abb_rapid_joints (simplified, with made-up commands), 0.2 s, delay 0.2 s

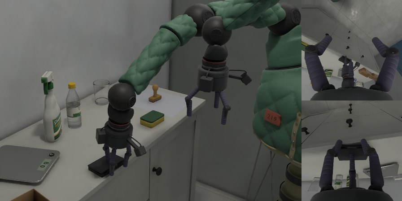R joints 1 75 7 45 -35 56 62, 717 -180 25, 4 -14 -99, 68 73 -8, 55. L joints -24 35 16 94 -26 47 44, 495 -18 207, 0 0 -100, 0 100 0, 102. Torso joints 287. Camera 1171 713 708, -50 -76 -42, -84 54 2
T_ROB_R: MoveAbsJ [0.9,74.7,6.8,44.8,-34.9,55.7,62.0], v10, fine, tool0;
T_ROB_R: g_MoveTo 54.6;
T_ROB_L: MoveAbsJ [-24.0,34.5,15.9,94.4,-25.7,46.5,43.7], v10, fine, tool0;
T_ROB_L: g_MoveTo 102.0;
Set_torso [286.5];

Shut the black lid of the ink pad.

T_ROB_R: MoveAbsJ [-1.6,67.3,7.7,50.0,-33.6,58.0,62.8], v150, fine, tool0;
T_ROB_R: g_MoveTo 56.1;
T_ROB_L: MoveAbsJ [-24.0,34.4,16.0,94.5,-25.7,46.5,43.7], v10, fine, tool0;
